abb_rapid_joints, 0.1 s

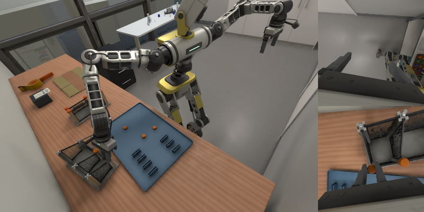R joints 51 118 -82 101 -96 49 59, 217 -662 919, 13 -31 -94, -92 -38 0, 23. L joints 39 103 -24 116 106 -99 21, 300 431 1069, 0 0 -100, 0 -100 0, 110. Torso joints 417. Base. Camera 676 -583 1551, -63 34 -70, 58 80 -13
T_ROB_R: MoveAbsJ [51.4,118.1,-81.7,101.0,-95.7,49.4,59.5], vmax, fine, tool0;
T_ROB_R: g_MoveTo 22.7;
T_ROB_L: MoveAbsJ [38.9,102.6,-24.2,116.4,105.7,-99.1,21.2], vmax, fine, tool0;
T_ROB_L: g_MoveTo 110.0;
Set_torso [417.2];
Set_base [0.0,0.0,0.0];

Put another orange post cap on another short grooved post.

T_ROB_R: MoveAbsJ [51.2,117.7,-82.2,100.7,-96.0,48.7,59.7], vmax, fine, tool0;
T_ROB_R: g_MoveTo 12.8;
T_ROB_L: MoveAbsJ [38.9,102.4,-24.0,116.4,105.7,-99.3,21.3], vmax, fine, tool0;
